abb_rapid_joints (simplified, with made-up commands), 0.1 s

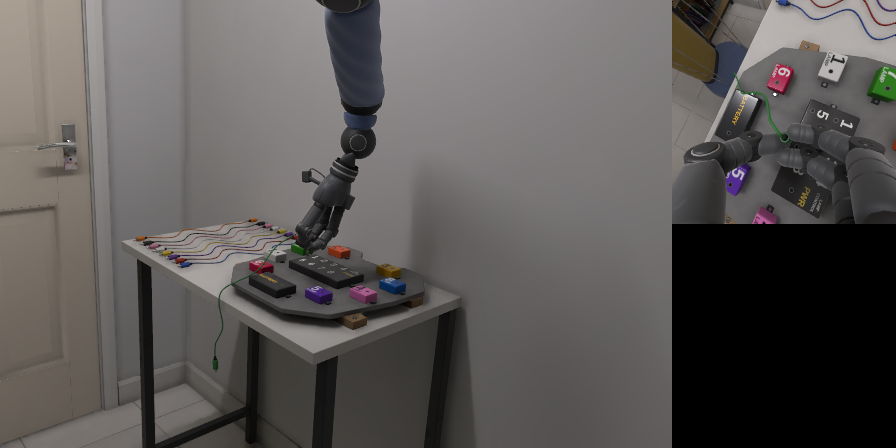R joints 83 61 -111 83 -64 21 114, 689 -523 924, -16 33 -93, 98 -1 -18, 0, tips 0 -12 159, 15 13 160, -15 3 157. Torso joints 914. Base. Camera -452 -1096 1335, 88 39 -27, 42 -91 6
MoveAbsJ [82.8,61.1,-111.3,82.5,-63.8,21.3,114.1], v10, fine, tool0;
g_MoveTo 0.0;
Set_thumb [0.0,-12.3,159.2];
Set_index [15.2,12.6,159.9];
Set_middle [-15.2,2.7,157.3];
Set_torso [913.5];
Set_base [0.0,0.0,0.0];

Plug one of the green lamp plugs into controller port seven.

Set_thumb [0.0,-5.3,155.2];
Set_index [15.2,2.6,155.9];
Set_middle [-15.2,2.3,156.9];
